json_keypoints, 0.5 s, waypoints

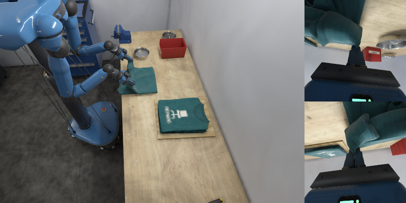R 456 -142 1011, 72 -1 -69, 1 100 0, 7. L 459 121 1011, 72 -1 -69, 1 100 0, 2. Base. Camera 438 -1027 1991, 11 57 -81, 99 -15 3
{"right": {"points": [369.1, -140.9, 1093.5, 455.8, -156.1, 1010.7, 456.1, -128.8, 1010.6]}, "left": {"points": [372.8, 122.4, 1094.4, 459.3, 132.3, 1011.2, 459.0, 110.2, 1011.2]}, "base": [0.0, 0.0, 0.000]}

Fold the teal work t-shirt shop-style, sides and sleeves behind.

{"right": {"points": [383.7, -141.0, 1113.2, 473.5, -155.9, 1033.9, 473.9, -128.8, 1033.8]}, "left": {"points": [386.2, 122.6, 1113.2, 476.8, 131.4, 1034.4, 476.6, 111.4, 1034.4]}, "base": [0.1, 0.0, 0.000]}
